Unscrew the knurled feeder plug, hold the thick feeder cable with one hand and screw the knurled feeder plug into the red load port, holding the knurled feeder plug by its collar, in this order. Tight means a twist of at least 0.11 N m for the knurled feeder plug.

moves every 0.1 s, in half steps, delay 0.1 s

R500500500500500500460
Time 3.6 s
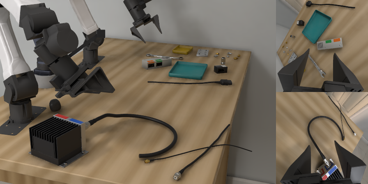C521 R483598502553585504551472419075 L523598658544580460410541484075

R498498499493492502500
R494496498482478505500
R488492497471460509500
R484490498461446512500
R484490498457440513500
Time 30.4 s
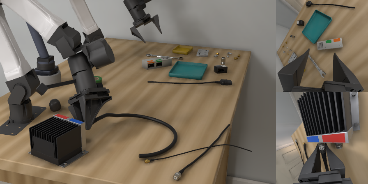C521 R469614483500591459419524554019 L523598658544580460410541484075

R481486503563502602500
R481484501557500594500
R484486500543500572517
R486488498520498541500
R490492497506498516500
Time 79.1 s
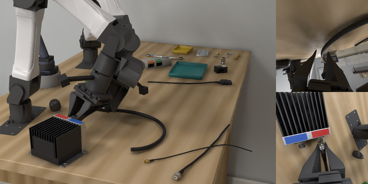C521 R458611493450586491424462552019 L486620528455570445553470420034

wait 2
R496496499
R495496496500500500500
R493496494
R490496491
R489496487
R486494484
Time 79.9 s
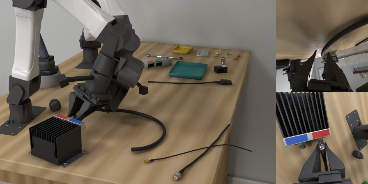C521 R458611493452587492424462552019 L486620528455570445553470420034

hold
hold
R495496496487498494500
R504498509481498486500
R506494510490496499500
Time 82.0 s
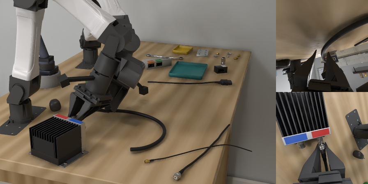C521 R458611493451586491424462553019 L486620528455570445553470420034

R497498497502496501500
R497498495
R497496495502496501500
R495496495502498501500
R494496492
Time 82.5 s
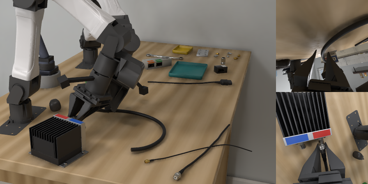C521 R458611492451587491423462551019 L486620528455570445552470420034

R492496492
R494496490
R494496490
hold
hold
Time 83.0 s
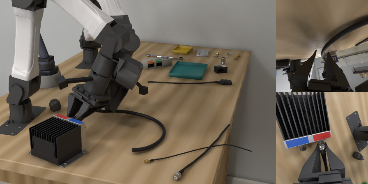C521 R457611492451587492423462552019 L486621528455570445553470420034

L500508494
L499510489
L499512489
L496510493
L497508495
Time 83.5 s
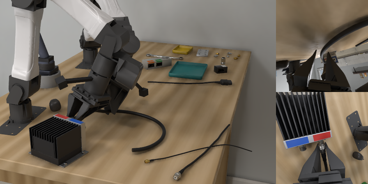C521 R457612492451587492423461552019 L485622526455570445553471420034

hold
hold
L499502498500500500473
hold
hold
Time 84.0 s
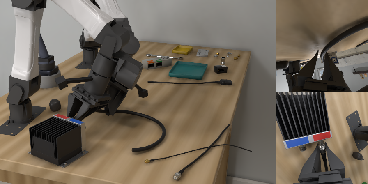C521 R457612492451587492423461552019 L485622526456570444553470420009

hold
hold
L493496502
L493490502
L493492504
hold
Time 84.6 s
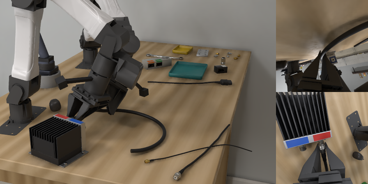C521 R457612492451587492423461552019 L486621526456570444553470421009

hold
R497498489483496479500
R497502487467496454500
R502504486453496435500 L491494502
R504502485447496429500
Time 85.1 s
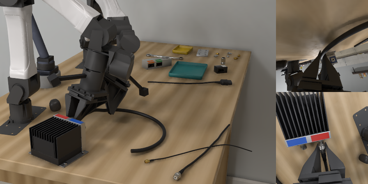C521 R458613491482594472416500555019 L486621526456571444553470421009

R504500485443496426500
R504496485442496424500
R504494485445498429500
R506492487452498439500
R505492491467500460500
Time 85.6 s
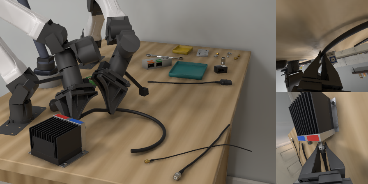C521 R459613490530574439432561540019 L486621526456571444553470421009

hold
R502492494
hold
R495494495494502498500
R494496492486504490500
R494496490477506479500
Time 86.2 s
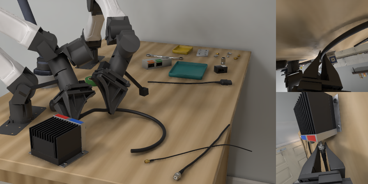C521 R460613490539565435439571535019 L486621526456571444553470421009

R496496491472506474500
R496496491472504472517
R496496491483502479500
R495498495492502492500
hold
